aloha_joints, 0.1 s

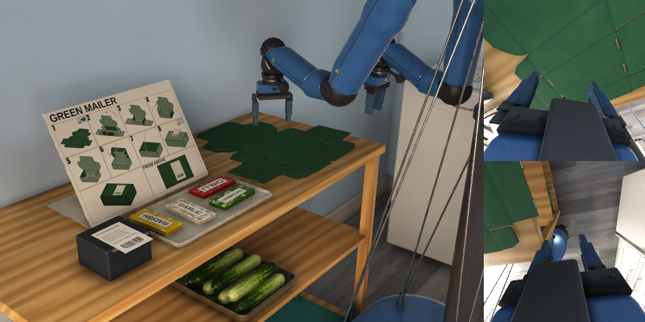R joints 20 -4 114 2 -107 -20, 397 -319 87, 6 2 -100, 2 -100 -2, 54. L joints -19 26 78 1 -103 -22, 562 44 107, 2 -3 -100, -66 -76 1, 94. Torso joints 738. Base. Camera -524 1486 731, 59 -70 -39, -77 -64 0
[-0.335, 0.446, 1.368, 0.019, -1.791, -0.375, 1.00, 0.342, -0.071, 1.989, 0.040, -1.866, -0.347, 0.57, 0.738, 0.000, 0.000, 0.000]

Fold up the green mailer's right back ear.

[-0.290, 0.462, 1.297, 0.014, -1.746, -0.781, 1.00, 0.236, 0.018, 1.867, 0.072, -1.836, -0.241, 0.39, 0.738, 0.000, 0.000, 0.000]
